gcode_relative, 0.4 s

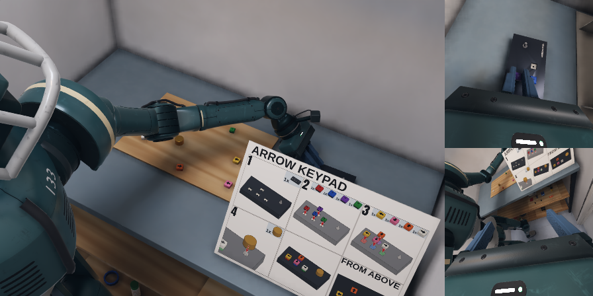R 344 -204 1180, -5 83 -55, 92 -17 -35, 110. L 499 617 843, 70 -12 -70, -17 -98 -1, 14. Base. Camera 491 -307 1852, -19 65 -73, 95 30 2

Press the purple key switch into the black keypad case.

T2 G91 G1 X1.2 Y0.3 Z14.2 A0.0 B0.0 C0.0 S0.4
